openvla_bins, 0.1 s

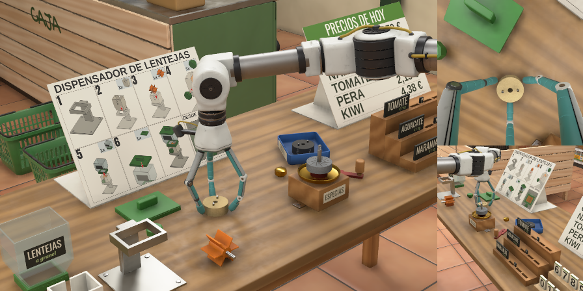R -7 131 1602, 3 90 43, 78 -29 56, 63, tips 0 -38 199, 33 19 199, -33 19 199. Camera 818, -3 -90 -43

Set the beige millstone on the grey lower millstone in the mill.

128 128 128 128 128 128 58 128 126 127 129 128 127 127 129 127
